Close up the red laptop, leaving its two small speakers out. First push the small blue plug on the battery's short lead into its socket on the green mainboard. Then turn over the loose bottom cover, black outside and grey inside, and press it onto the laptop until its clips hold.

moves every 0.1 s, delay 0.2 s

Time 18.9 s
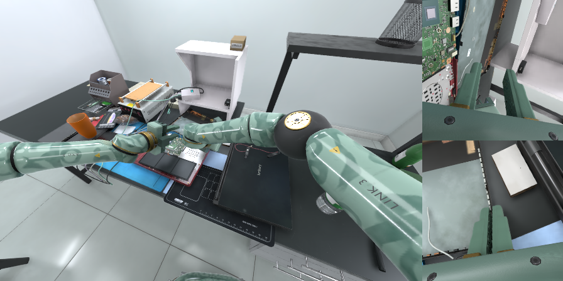C547 R504621355532579552585500448003e542544294 L464598355548540578521408534029e380551276

R501491502496499503500
R501489502495499504500
R501488502494500505500
R502485502493500505500
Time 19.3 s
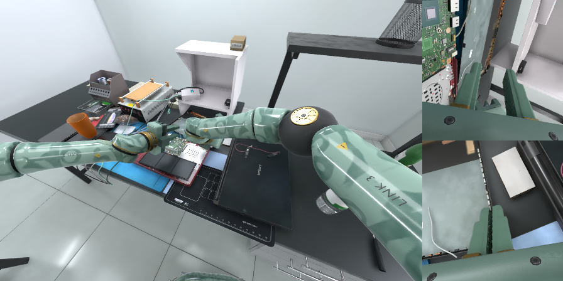C547 R504619355529583547585499448003e543542295 L464598355548540578521408534029e380551276

R502484502493500505500
R501485502493500505500
R500485501494500506500
R498486498494500506500
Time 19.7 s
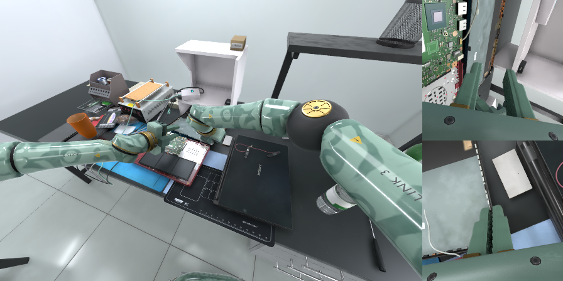C547 R504614355524590537585499448003e547540296 L464598355548540578521408534029e380551276

R496487494493500505500
R495487492493500505500
R494489492495500504500
R496493494497500503500
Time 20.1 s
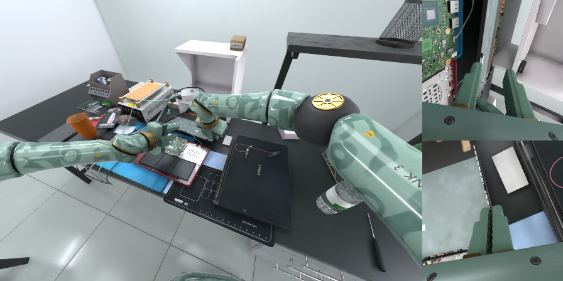C547 R503609354518595527585499448003e549537296 L464598355548540578521408534029e380551276

hold
hold
R500499500
hold
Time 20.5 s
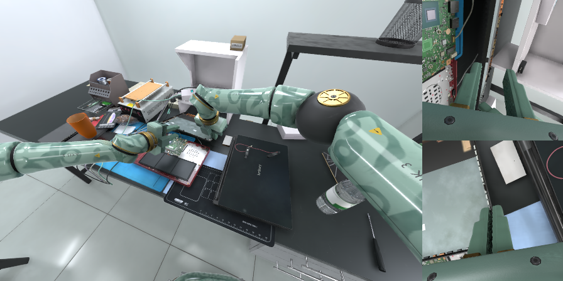C547 R502607352515596523585500448003e549535296 L464598355548540578521408534029e380551276

L501500500
L503505503501498499500
L506511507501496499500
L508513510501495499500
L508511511501496499500
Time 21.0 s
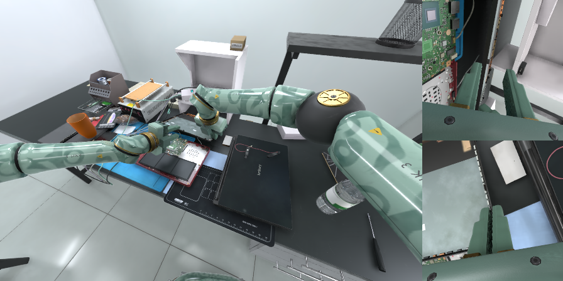C547 R502607352515596523585500448003e549535296 L465600356547539579519408534029e381552277

L507508510
L507506510501499500500
L506504510
R500499500501500501500 L505504509
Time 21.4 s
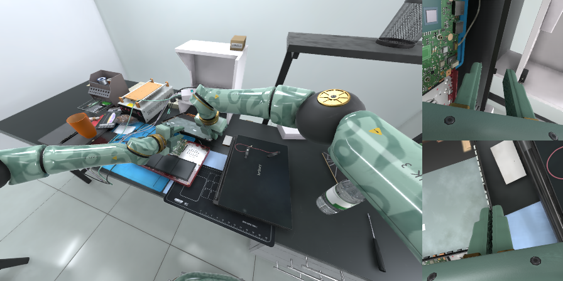C547 R502607352515596523585500448003e549535296 L468604361544538581517408534029e386558280

L503502505
hold
hold
hold
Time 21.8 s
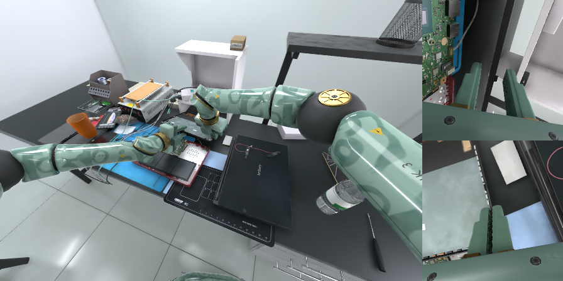C547 R502607352514596523585500448003e550535296 L470606364543538582517407534029e389559282

L500500500500500500488
L499500501500500500472
hold
hold
R500498499501500500500
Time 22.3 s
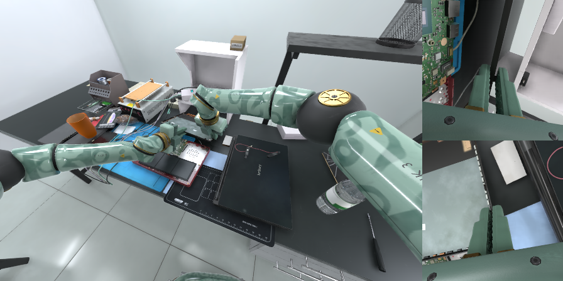C547 R502607352514596523585500448003e550535296 L470606365543538582517407534009e389559283

hold
hold
L500500500
hold
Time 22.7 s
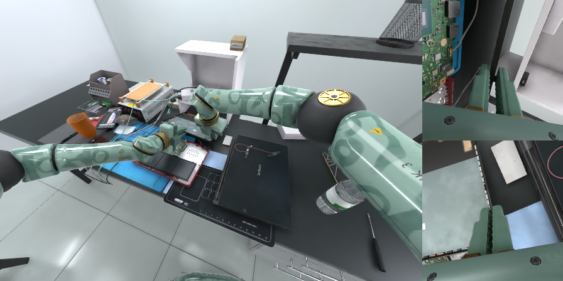C547 R502607352514596524585500448003e550535296 L470606365544537582516407534010e389559282

hold
hold
R500499500500500500512
hold
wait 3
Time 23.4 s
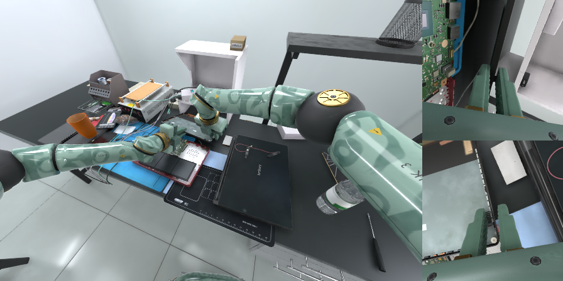C547 R502607352515596523585500448015e549535296 L470606365543538582517407534010e389559283

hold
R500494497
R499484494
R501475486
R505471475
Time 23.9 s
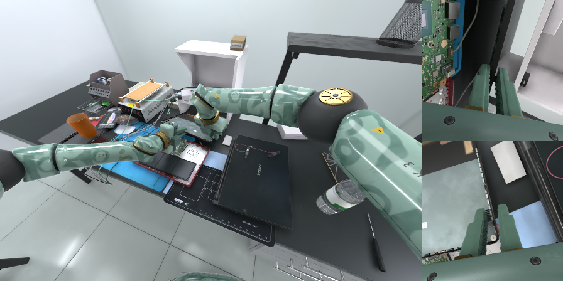C547 R502605352514596524585500448015e550535296 L470606365543538582517407534010e389559283

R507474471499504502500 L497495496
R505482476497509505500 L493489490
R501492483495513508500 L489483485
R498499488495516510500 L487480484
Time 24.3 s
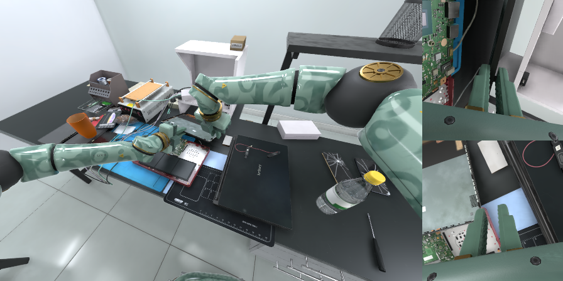C547 R504595343513596523583502445015e557526296 L469605364543538582517407534010e388559282

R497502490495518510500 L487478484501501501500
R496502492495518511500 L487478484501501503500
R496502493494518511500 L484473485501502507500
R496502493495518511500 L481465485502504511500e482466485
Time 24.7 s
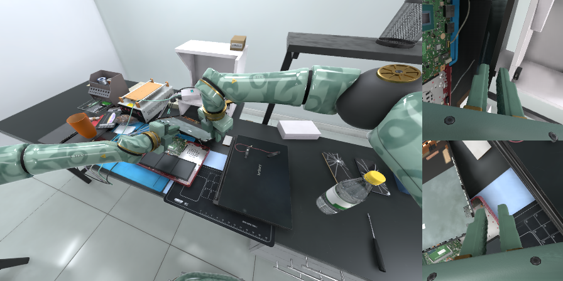C547 R503594338504599514568507427015e563526296 L464597357543538582519408533012e382554277

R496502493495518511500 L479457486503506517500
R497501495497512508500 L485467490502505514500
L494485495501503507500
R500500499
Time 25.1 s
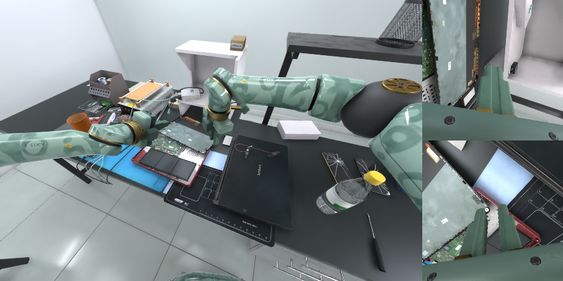C547 R501595336492599507546510412015e568531296 L456583351541543581537412529000e375542271

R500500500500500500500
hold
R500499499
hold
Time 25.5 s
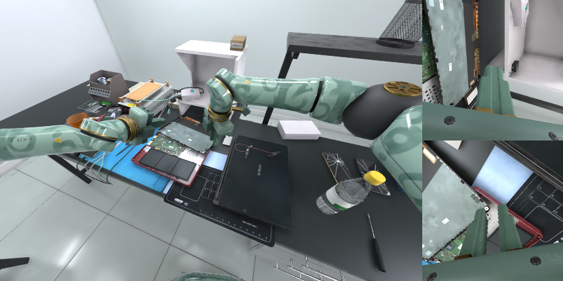C547 R501595335490599507544510411015e570532296 L455581351541544580540413528000e373538269

hold
R499501500502497497500 L502508497499500497510
R497502501504493493500 L505517494497499493523
R494504503507489489500 L507526492496498490500
R493505504509486486500 L508529491495498489507
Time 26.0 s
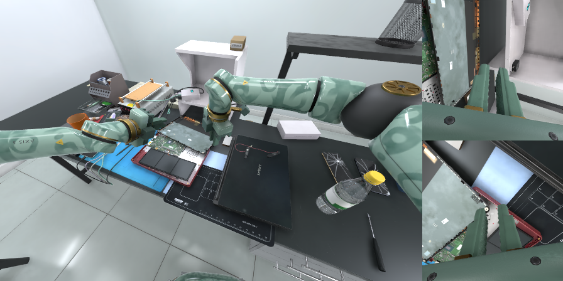C547 R501596335493599508547511412015e569532296 L456583350542544580537412529023e373539269

R492505504510484484500 L507525492496499491500
R492504504510484483500 L505517494497499493500
R492505504510484484500 L502509496
R492505505510484484500
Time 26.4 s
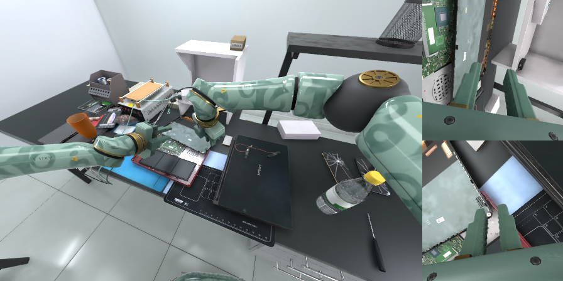C547 R498598337510597521566510425015e559528297 L459594347546543578524410535030e374547269

R492505505510485485500 L500500499
R493506505509486486500
R497512506506490490500
R501519507503495495500
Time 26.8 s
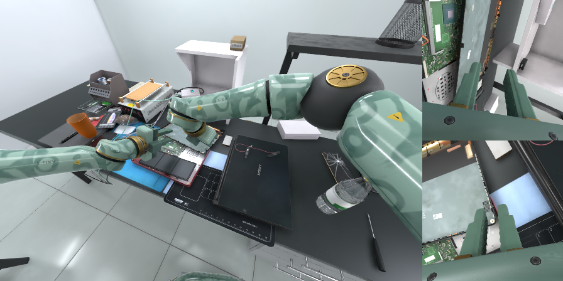C547 R495600339524589538582503443015e547526295 L459596347546542578522409536030e375549269

R503521506501498498500
R503518505
R502510503
R502504501
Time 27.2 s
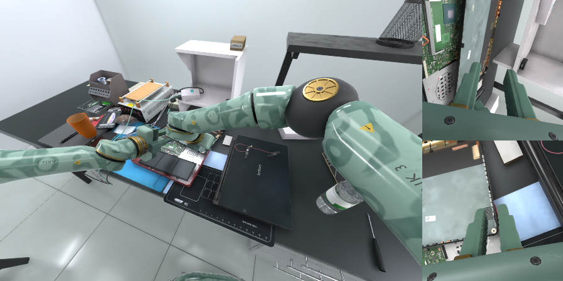C547 R495608342527586544586498449015e541530294 L459596347546542578522409536030e374548269

hold
R500499499
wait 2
R500499499
R500498499
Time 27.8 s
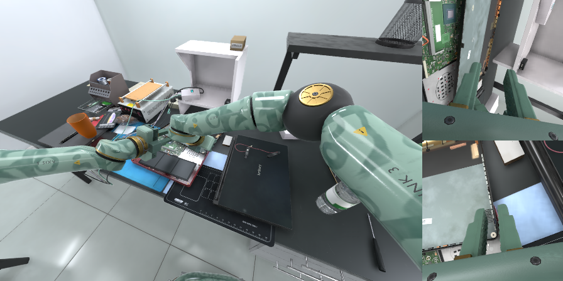C547 R495610343527586544586499449015e541532295 L459596347546542578522409536030e374548269

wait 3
R500501499
R500503499
R500504500
R500505500
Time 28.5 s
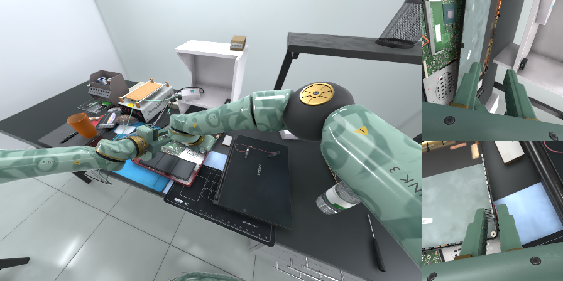C547 R495610342527586544586499449015e541532295 L459596347546542578522409536030e374548269

R500505500
R500505499
R501505499
R501504500
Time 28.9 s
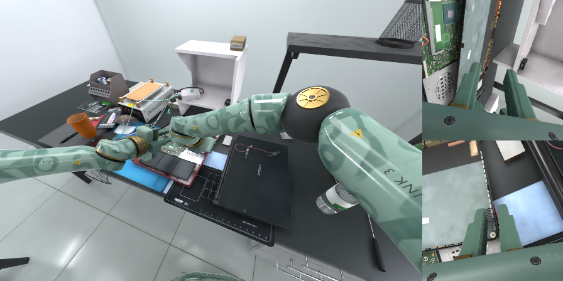C547 R495612343527586544586499449015e541533294 L459596347546542578522409536030e374548269

R501504500
R500503500
R500503499
R500502499
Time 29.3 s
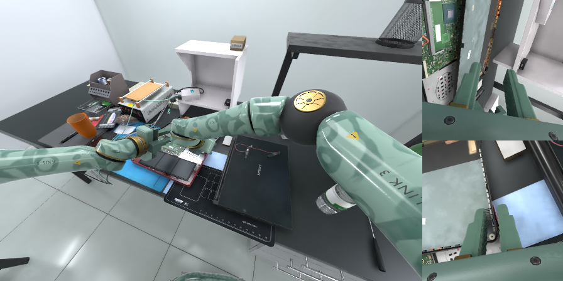C547 R495614343527586544586499449015e541535294 L459596347546542578522409536030e374548269

R500502499
R500502500
R500502500
R500499499
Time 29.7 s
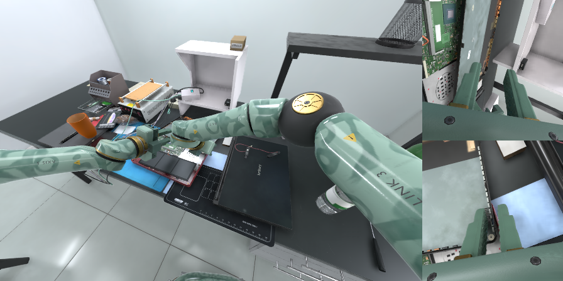C547 R495615342527586544586499449015e541535294 L459596347546542578522409536030e374548269

hold
hold
hold
hold
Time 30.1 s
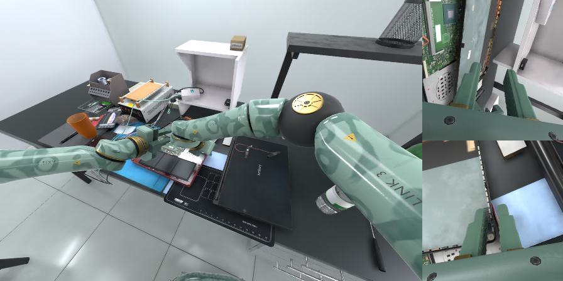C547 R495615342527586544586499449015e541535294 L459596347546542578522409536030e374548269

hold
R500500500500500500485
hold
hold
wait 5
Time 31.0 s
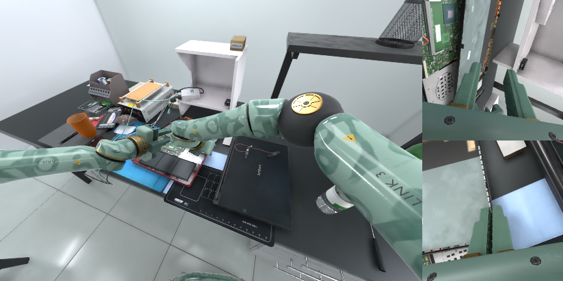C547 R495615343528586544586499449003e540535294 L459596347546542578522409536030e374548269

R500497499499500502500
R500494499497500503500
R501491500495500503500
R501489500494500504500
R501488499493500505500
R501488498493500505500
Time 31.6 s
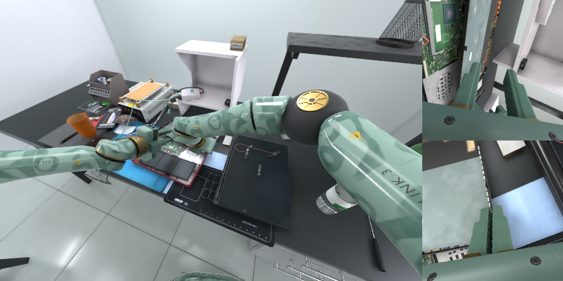C547 R495614342525588540586499449003e542534295 L459596347546542578522409536030e374548269

R502489498493500505500
R502489499493500505500
R502488500492501505500
R502488500492501505500
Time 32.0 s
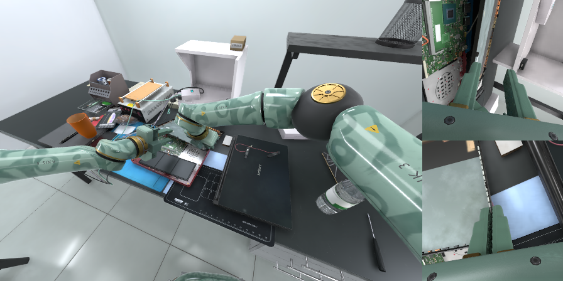C547 R496609342519594530586499449003e547532296 L459596347546542578522409536030e374548269

R502489500493500505500
R501491500495500504500
R501494499497500503500
hold
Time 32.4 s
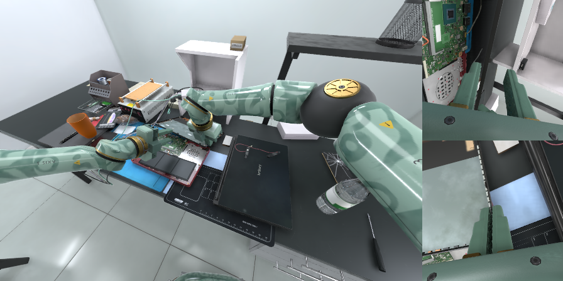C547 R497605342513597519586499449003e550531296 L459596347546542578522409536030e375548269

hold
hold
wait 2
R500500500
hold
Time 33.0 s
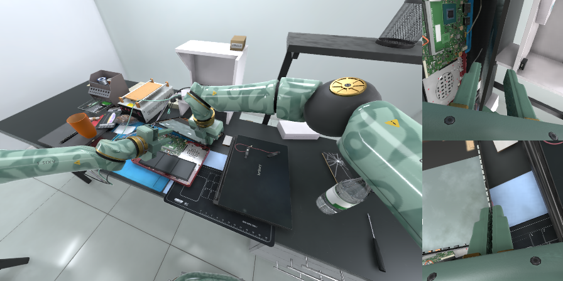C547 R497603342510598516586499449003e551531296 L459596347546542578522409536030e374548269

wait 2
L505502505
L510506511500500500497
L512508515
L511507515499500500500
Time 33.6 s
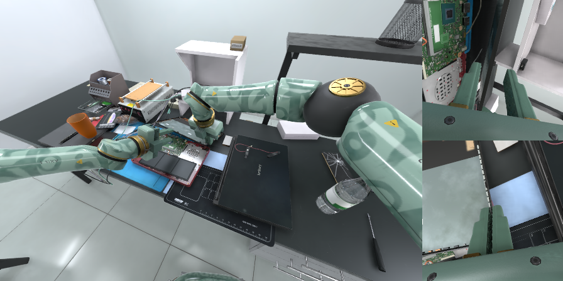C547 R497603342510598516586499449003e551531296 L460597348546542578522409536029e375549270

L510506513
L509506512
L508506511
L506504509
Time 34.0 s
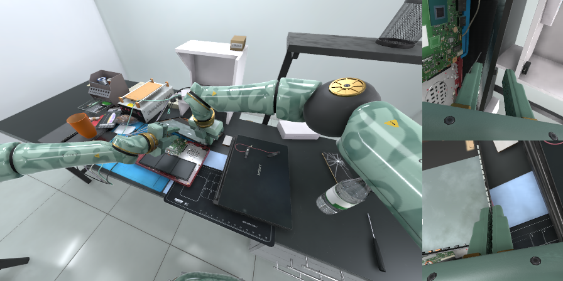C547 R497604342510598516586499449003e551531296 L465600354546543577522410537027e380551276

L503502505
hold
hold
L500500499500500500473
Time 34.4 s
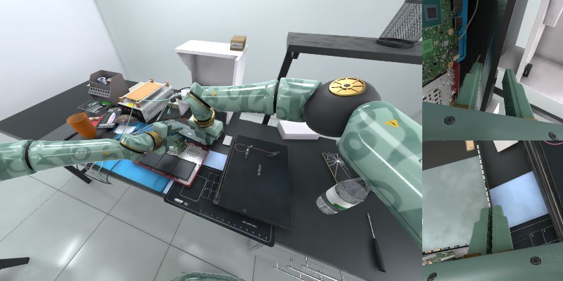C547 R497604342510598516586499449003e551531296 L467602358546543577522410537027e383553279

hold
hold
hold
hold
hold
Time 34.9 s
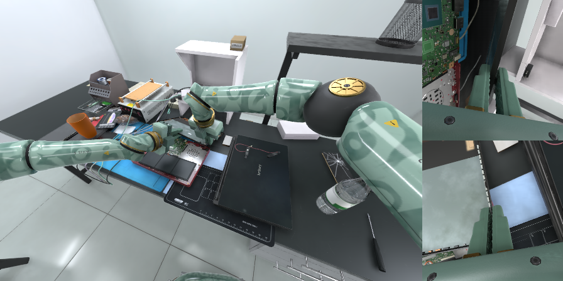C547 R497604342511598516586499449003e551531296 L467602358546543577522410537010e383553279

L500498500501500500500
hold
hold
hold
R500500499500500500512
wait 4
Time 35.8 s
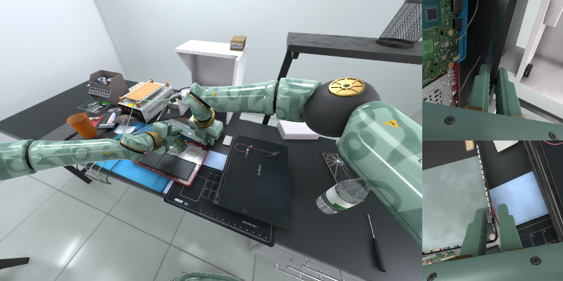C547 R497604342511598516586499449015e551531296 L467602358546543577523410537010e383553279

hold
R500498499
R501490497500501500500
R503481493499502501500
R512479484498508504500
R520483478497514507500 L500498498
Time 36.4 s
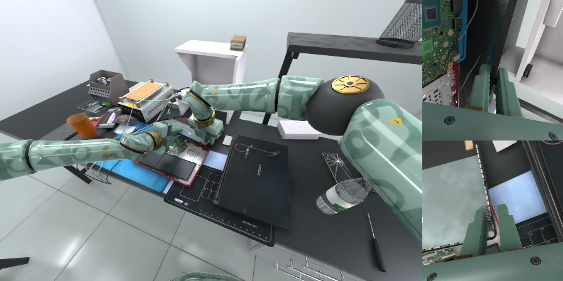C547 R497601341511598516585499448015e551530296 L467602358546543577522410537010e383553279

R518489480495518509500 L497492494
R509495486495519510500 L494484490
R500499491495520511500 L491479489501500501500
R496501494495521511500 L490477489501501502500
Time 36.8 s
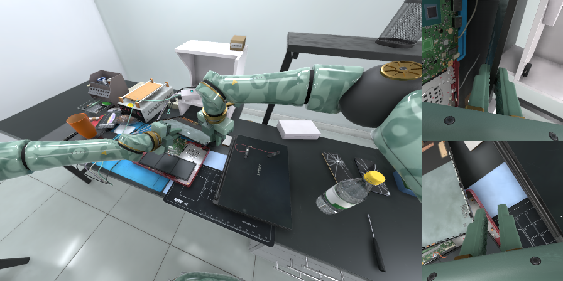C547 R503595334503599510573504432015e563525296 L466600356546543577522410537010e382552279

R496502496494521511500 L486472489503501506500
R495502496494520511500 L482465489504502511500
R495501496495520511500 L478459489505504515500e486468483
R494501496496520510500 L477455488506506519500e486466480
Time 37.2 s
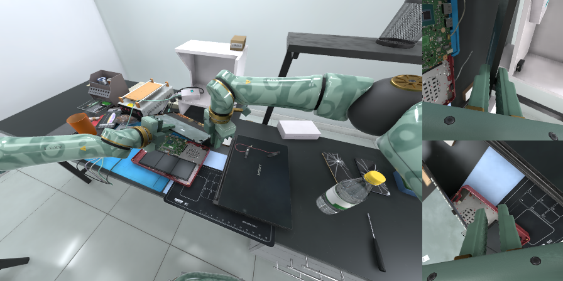C547 R502596332489599503549508413015e571530296 L461590352544545578529411535010e377546274

R495501497495520510500 L480456488506510523500
R495501497495520511500 L484460488505513527500
R495501497495520511500 L487462489504516529500
R495501497496520511500 L489464489504518531500
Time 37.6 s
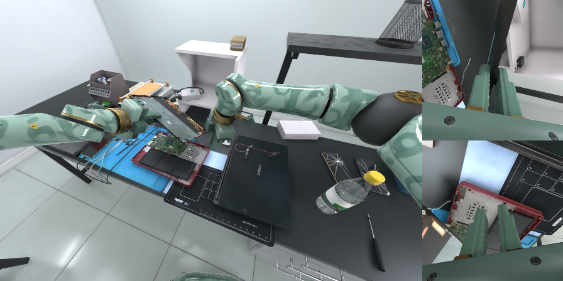C547 R500596331476597501521506402015e576536295 L452573347538552577557421524010e372532266

R495500498496520510500 L490468489504519531500
R495500498496518509500 L492472490505520530500
R496500498496514508500e509516495 L494478493507522528500
R497500498498510506500 L495484495508523527500
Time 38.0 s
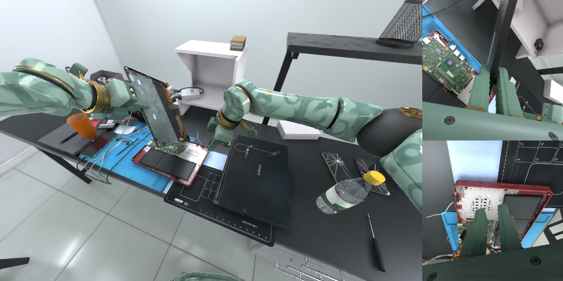C547 R498597330462592504491501400015e582542294 L447559342532564570588453503010e371523262

R499500499499505503500 L496489496509524526500
L497493496510524526500
L498499498512524525500e499498497
L500504498513524524500
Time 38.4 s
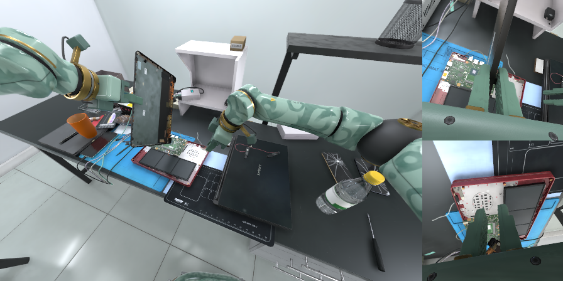C547 R497597330456590506480496402015e585547292 L445554340529568567594492468010e371519261

L500508498514524523500
L500512498515523522500
L500519498518521522500
L501525498521520521500
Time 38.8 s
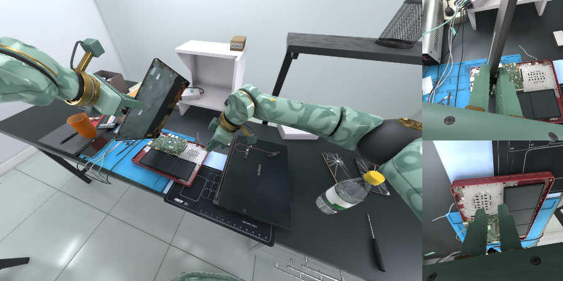C547 R497597330456590506480496402015e585547292 L445556339529565570574531441010e370520260

L501530497523518521500
L501533496523517521500
L502535494523516520500
L502536491523515519500
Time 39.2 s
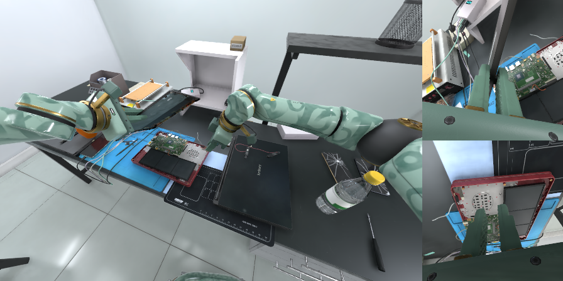C547 R497597330456590506480496402015e585547292 L446568339531552580541568440010e368528257

L501539485521513517500
L501541479518510515500
L500541475515507514500
L500539475514506512500e501523500
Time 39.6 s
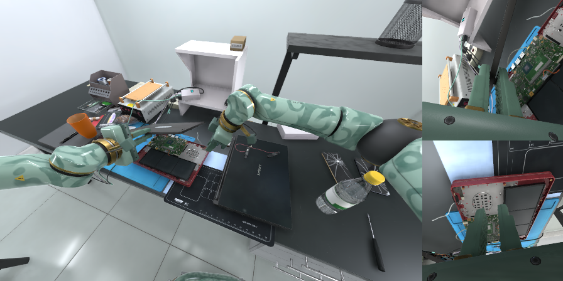C547 R497597330456590506480496402015e585547292 L446584334536535587509591459010e367537256

L500531480511505509500e501520499
L499522485507503506500
L500510492503502503500
hold
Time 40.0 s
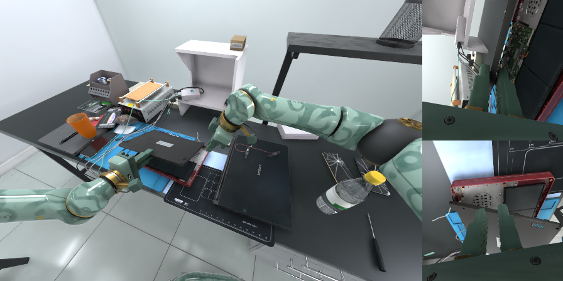C547 R497597330456590506480496402015e585547292 L446599325538525589492597476010e367546256

L500500499
hold
hold
L500499500503500500500
L500498500505500499500
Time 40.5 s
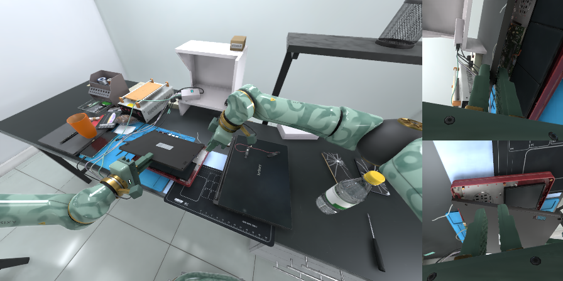C547 R497597330456590506480496402015e585547292 L446601324538524589491597477009e367547256

L501498500505500498500
hold
hold
hold
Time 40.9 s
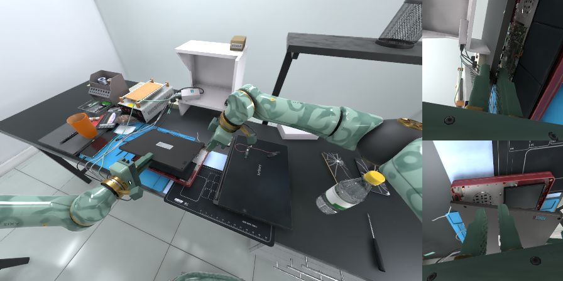C547 R497597330456590506480496402015e585547292 L446601324539520590492598482009e368548256

L504501499501501500500
L508503498502502499500
L510504497502503498500
L509504497502502498500
